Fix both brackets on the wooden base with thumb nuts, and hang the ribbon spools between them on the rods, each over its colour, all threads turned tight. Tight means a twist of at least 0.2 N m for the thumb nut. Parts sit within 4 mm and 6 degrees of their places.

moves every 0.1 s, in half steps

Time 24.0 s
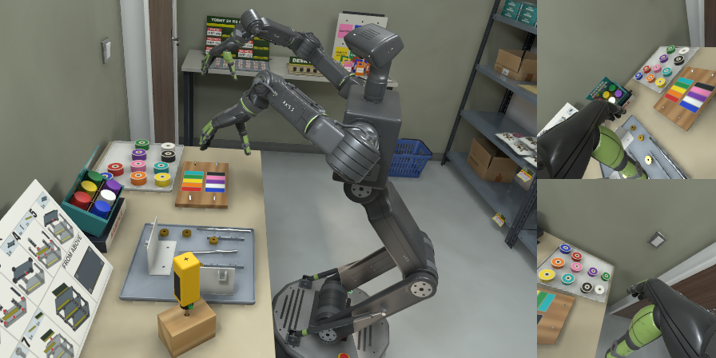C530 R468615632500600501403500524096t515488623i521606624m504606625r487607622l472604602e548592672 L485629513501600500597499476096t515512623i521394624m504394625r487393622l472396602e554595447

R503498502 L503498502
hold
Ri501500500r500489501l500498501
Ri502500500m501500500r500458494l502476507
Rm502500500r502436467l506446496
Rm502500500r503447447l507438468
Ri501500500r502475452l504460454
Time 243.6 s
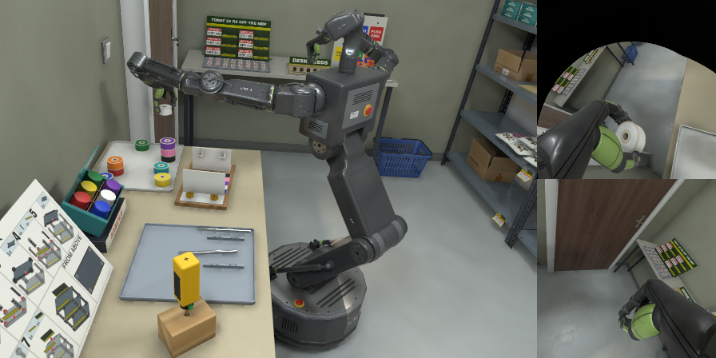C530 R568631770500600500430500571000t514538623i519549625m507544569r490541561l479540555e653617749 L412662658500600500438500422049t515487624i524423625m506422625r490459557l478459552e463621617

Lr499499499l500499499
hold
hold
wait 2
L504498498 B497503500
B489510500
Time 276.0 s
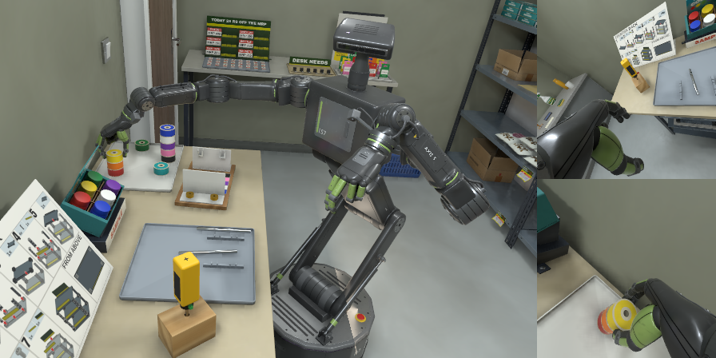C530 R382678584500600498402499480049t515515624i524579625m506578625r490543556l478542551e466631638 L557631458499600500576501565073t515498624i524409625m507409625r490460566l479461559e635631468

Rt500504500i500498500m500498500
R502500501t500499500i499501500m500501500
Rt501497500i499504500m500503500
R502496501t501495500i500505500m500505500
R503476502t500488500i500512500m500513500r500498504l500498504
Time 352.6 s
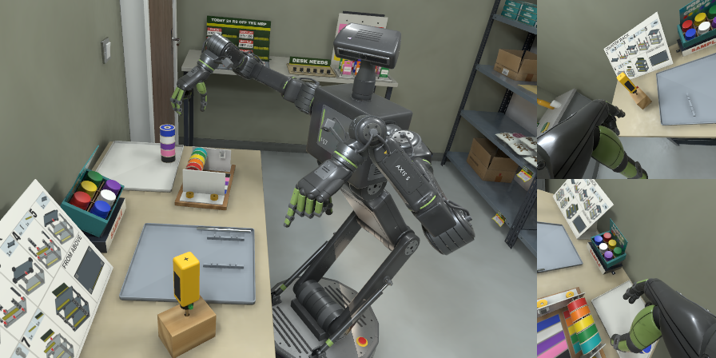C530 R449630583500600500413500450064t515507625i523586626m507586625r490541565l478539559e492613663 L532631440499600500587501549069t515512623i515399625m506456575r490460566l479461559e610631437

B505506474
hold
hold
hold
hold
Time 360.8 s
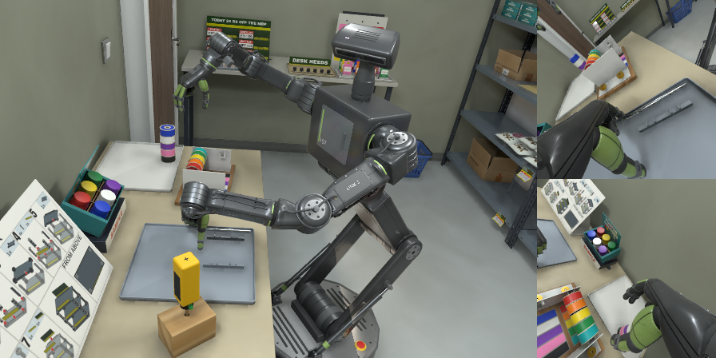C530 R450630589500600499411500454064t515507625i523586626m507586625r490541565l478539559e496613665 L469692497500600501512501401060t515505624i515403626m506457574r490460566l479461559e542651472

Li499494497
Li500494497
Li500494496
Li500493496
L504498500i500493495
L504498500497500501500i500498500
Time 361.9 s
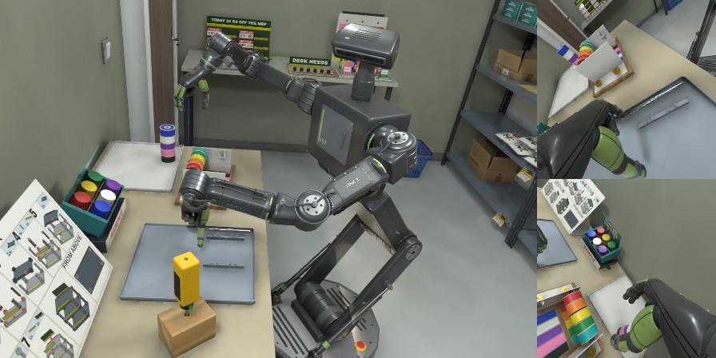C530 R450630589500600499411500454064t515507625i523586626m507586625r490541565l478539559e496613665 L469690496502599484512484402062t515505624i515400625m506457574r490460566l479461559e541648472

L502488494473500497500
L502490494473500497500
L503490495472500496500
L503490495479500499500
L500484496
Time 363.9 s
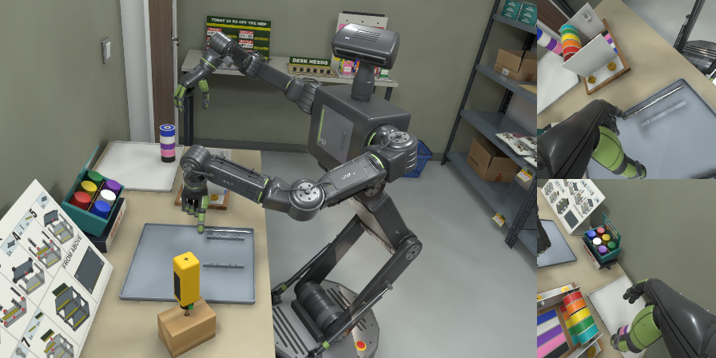C530 R450630589500600499411500454064t515507625i523586626m507586625r490541565l478539559e496613665 L469685498504592461511461408062t515506624i515400626m506457574r490460566l479461559e537643475

L504504500
L504510500500498500500
L503512499
L503510499
L503506499
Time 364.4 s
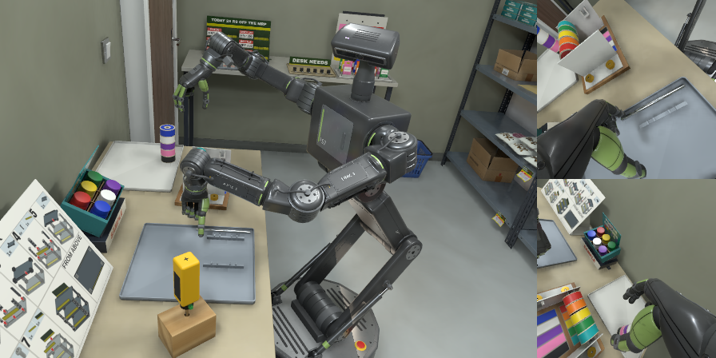C530 R450630589500600499411500454064t515507625i523586626m507586625r490541565l478539559e496613665 L469688498505592461511461409062t515506624i515400626m506457574r490460566l479461559e537644475

L502504497
L503500492
L503500488
L503498485
L503500485i500501499
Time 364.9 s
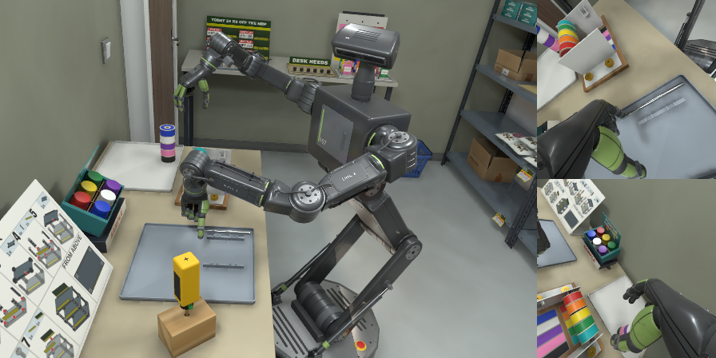C530 R450630589500600499411500454064t515507625i523586626m507586625r490541565l478539559e496613665 L469688496505592462511462408062t515506624i515400625m506457574r490460566l479461559e538644475

L504500483i500501499
L504500483i500501499
L504500483498500499500
L504500483
L503494485i500504501
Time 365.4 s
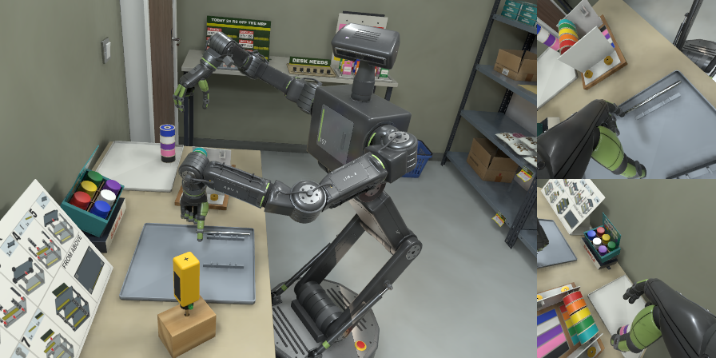C530 R450630589500600499411500454064t515507625i523586626m507586625r490541565l478539559e496613665 L469687492505592462511462408063t515506624i515400624m506457574r490460566l479461559e538643474

L503490488i500504502
L504484498i500501501
L503482509
L502486518i500499500
L503494521
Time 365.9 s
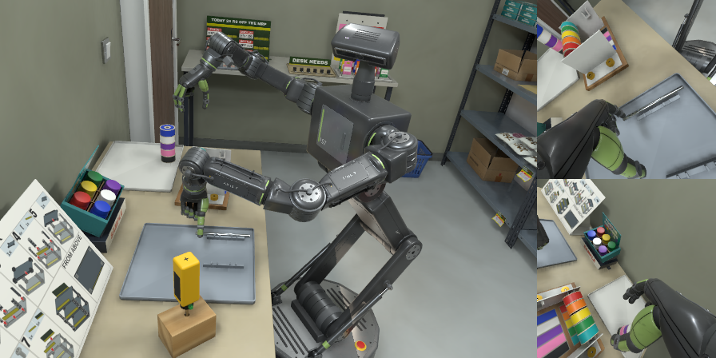C530 R450630589500600499411500454064t515507625i523586626m507586625r490541565l478539559e496613665 L469684494505592461511461409062t515506624i515401625m506457574r490460566l479461559e538642474

L502500518
L502502516
L502500511
hold
hold
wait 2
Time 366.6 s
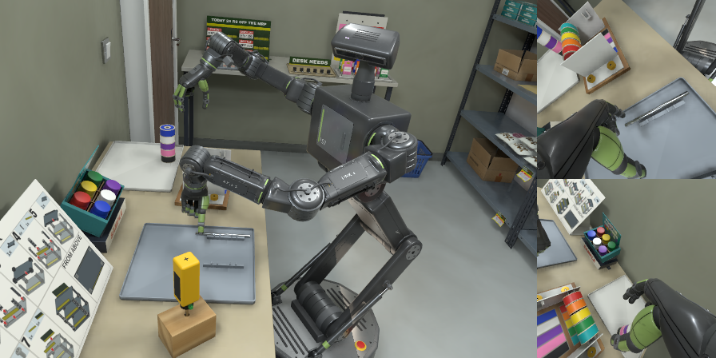C530 R450630589500600499411500454064t515507625i523586626m507586625r490541565l478539559e496613665 L469685497505592461511461409062t515506624i515401625m506457574r490460566l479461559e537643475

L499506497
L497516493
L500518493502502501500
L503514492
L503508492
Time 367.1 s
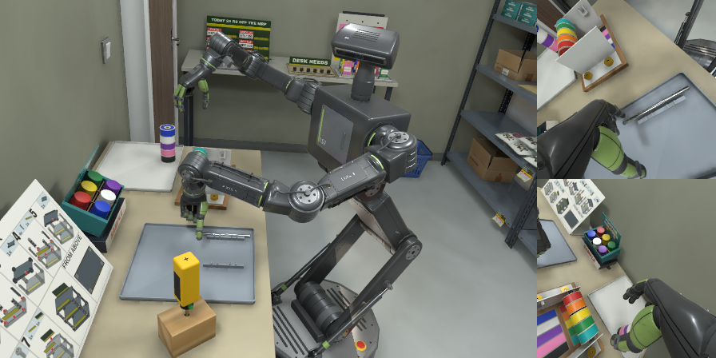C530 R450630589500600499411500454064t515507625i523586626m507586625r490541565l478539559e496613665 L469689495504592462510462408062t515506624i515401625m506457574r490460566l479461559e537644475

L504504491
L502502489
L502500489
L502498489
L503498488
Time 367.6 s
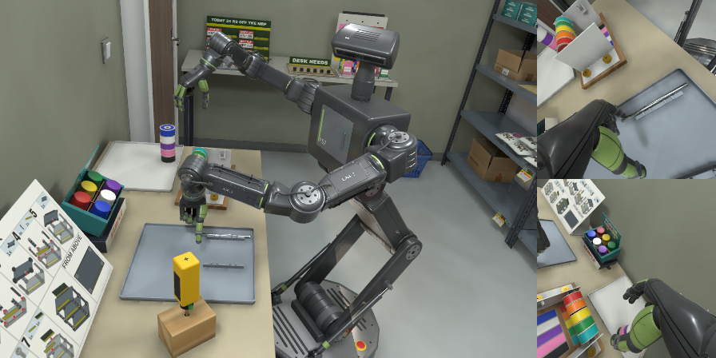C530 R450630589500600499411500454064t515507625i523586626m507586625r490541565l478539559e496613665 L468690493504592462510462408062t515506624i515400625m506457574r490460566l479461559e538644475

L504498491
L504498493i500501500
L504498493
L503498492
L502494497i500504501
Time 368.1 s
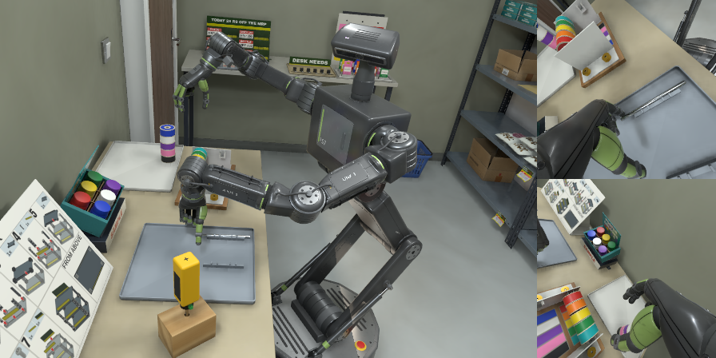C530 R450630589500600499411500454064t515507625i523586626m507586625r490541565l478539559e496613665 L468690491504592462510462408063t515506624i515398624m506457574r490460566l479461559e538644474

L503488499
L503478502i500504501
L503472502
L503476502i500499500
L503482502
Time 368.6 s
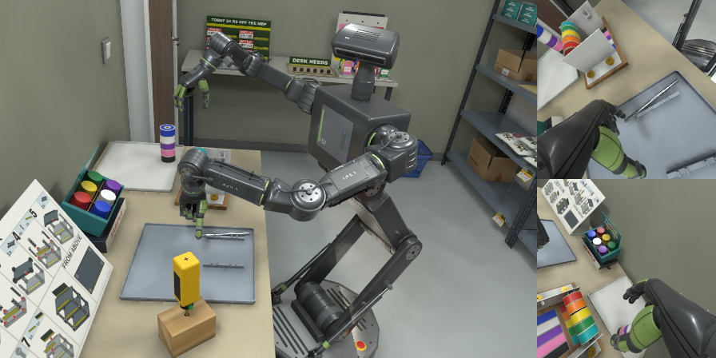C530 R450630589500600499411500454064t515507625i523586626m507586625r490541565l478539559e496613665 L469685492504592462511462408061t515506624i515402626m506457574r490460566l479461559e538642474

L502490501
hold
hold
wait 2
L501486503504498500500t500490499i500510498
L497478505511498502500t500487494i500512496
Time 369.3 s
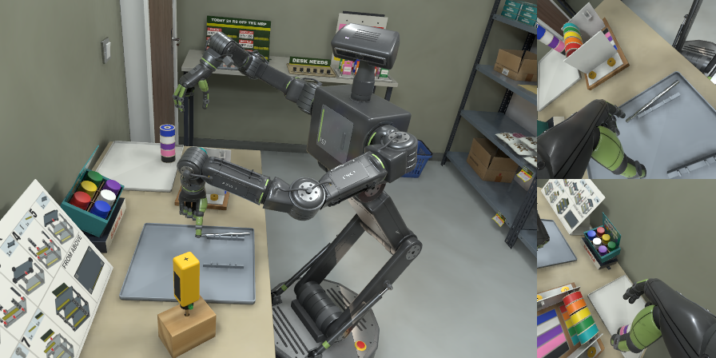C530 R450630589500600499411500454064t515507625i523586626m507586625r490541565l478539559e496613665 L468683492505593463511463408059t515504624i515403626m506457574r490460566l479461559e537641474

L492488509521496504500t500487491i500510493
L489504514530496505500t501487484i501512483
L487514516532496506500t501488487i501511486
L485516516530496505500t501488491i502510490
L487516513528496504500t500489496i501510497
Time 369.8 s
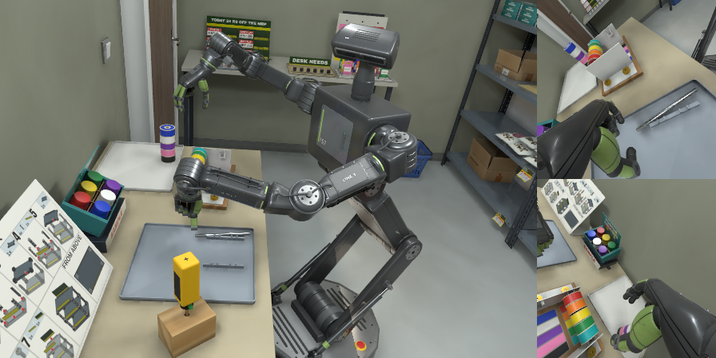C530 R450630588500600500411500454064t515507625i523586626m507586625r490541565l478539559e496613665 L464684497502599487516487402026t517482608i516424608m506457574r490460566l479461559e537643476

L492516512524496504500t501488499i501512500
L497522508515498503500t500499499i500501499m500500499
L498526503508500503500t500502500i500504500m500499500
L502518501t500501500m500499500
Lt500502500i501507499m500500499r500500499l500500499
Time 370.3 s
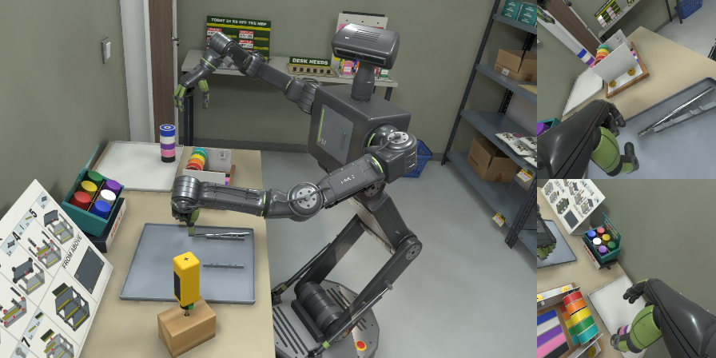C530 R450630589500600500411500454064t515507625i523586626m507586625r490541565l478539559e496613665 L462690499500600500517500401017t517476606i517433608m506456574r490460566l479461559e537646478

Lt500499500i500503500m500501500r499500500l501500500
Lt500495500
Lt501495500m500500501r500500501l500500501
Lt501495500
Lt500499499i500503499
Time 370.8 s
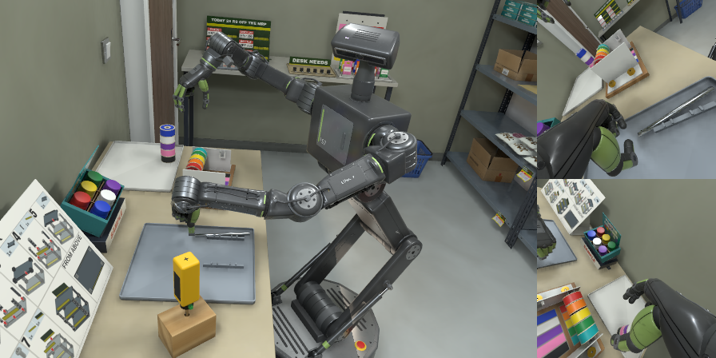C530 R450630589500600499411500454064t515507625i523586626m507586625r490541565l478539559e496613665 L462690499500600500517500401010t518471606i518436608m506457574r490460566l478461560e537646478

Lt500499500i500501500
L506498499t500499499i501502499m500500499r500500499l500500499
L516506501t500500501i500499500m500499500r499500500l501500500e511510486
L527514506m500500501r499500500
L530518505500502500500m500500501r500500501
L524518504
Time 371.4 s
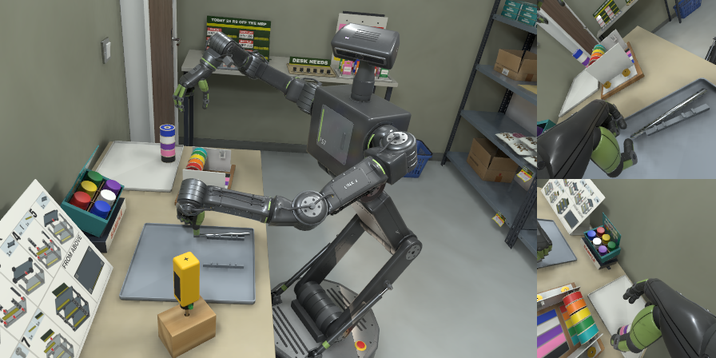C530 R450630589500600499411500454064t515507625i523586626m507586625r490541565l478539559e496613665 L466693500500600500517500401009t517470607i518436607m506457575r490460566l479461560e541651474

L515518503
L508516503
hold
hold
hold
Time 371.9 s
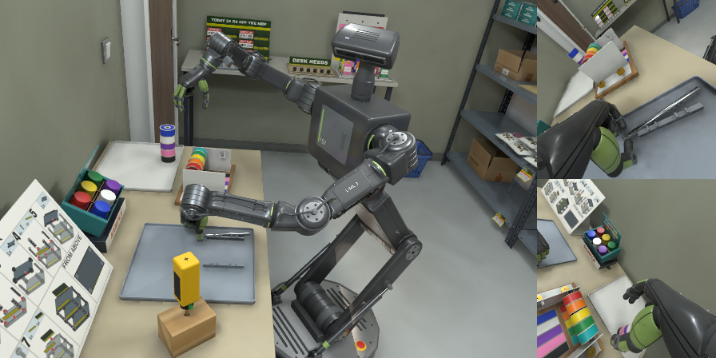C530 R450630589500600499411500454064t515507625i523586626m507586625r490541565l478539559e496613665 L468697501500600500516500401009t517470607i518436607m506457575r490460567l479461560e542653473

L502498497
L502500497
L503502499
L502504501
L503504499
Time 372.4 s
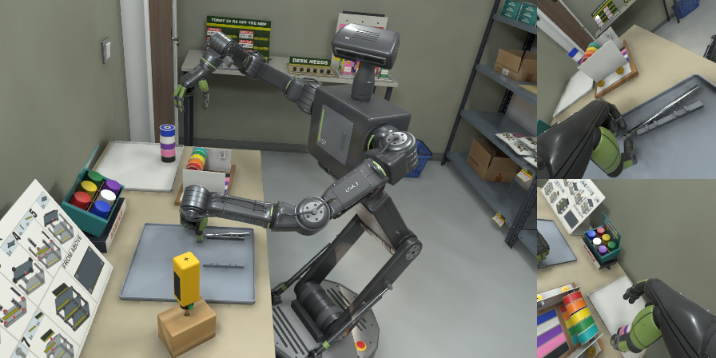C530 R450630589500600499411500454064t515507625i523586626m507586625r490541565l478539559e496613665 L468698500500600500516500401009t517470607i518436607m506457575r490460567l479461560e542654474

L503504499
L503504499
L503504499
L503504499
L503504499
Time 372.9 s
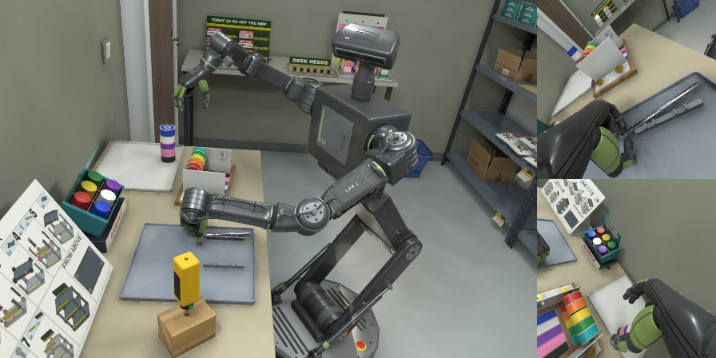C530 R450630589500600499411500454064t515507625i523586626m507586625r490541565l478539559e496613665 L468699500500600500516500401009t517471607i518436607m506457575r490460567l479461560e542654474

L503498499
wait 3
Lt500499499
hold
Lt500497499i500502500
Lt500495500i500504500
Li500504500
Li500505500
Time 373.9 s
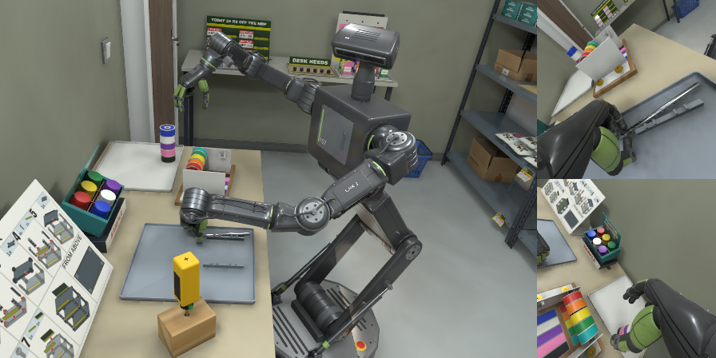C530 R450630589500600499411500454064t515507625i523586626m507586625r490541565l478539559e496613665 L468699500500600500516500401003t517466606i518439608m506457575r490460567l479461560e542654474

Li501505500
Lt500499500
Lt500503500i501505500
Lt500501499i500501499m500500499r500500499
L504500498t500498498i500503498m500500497r500500497l500500498
